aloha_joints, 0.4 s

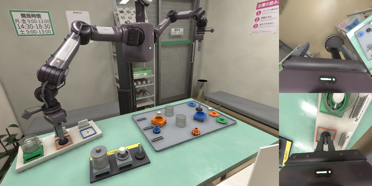R joints 78 126 -130 62 -46 27 -41, -86 -729 73, 0 0 -100, -97 24 0, 13. L joints 144 42 -137 99 -80 36 134, 483 284 376, 0 0 -100, 0 -100 0, 110. Torso joints 845. Base. Camera 465 -1060 452, -37 86 -35, 93 38 -5
[2.521, 0.735, -2.386, 1.729, -1.392, 0.629, 2.339, 1.00, 1.369, 2.192, -2.269, 1.085, -0.811, 0.475, -0.714, 0.12, 0.845, 0.000, 0.000, 0.000]

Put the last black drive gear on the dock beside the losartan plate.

[2.521, 0.735, -2.386, 1.729, -1.392, 0.629, 2.339, 1.00, 1.356, 2.197, -2.254, 1.094, -0.816, 0.476, -0.714, 0.24, 0.845, 0.000, 0.000, 0.000]
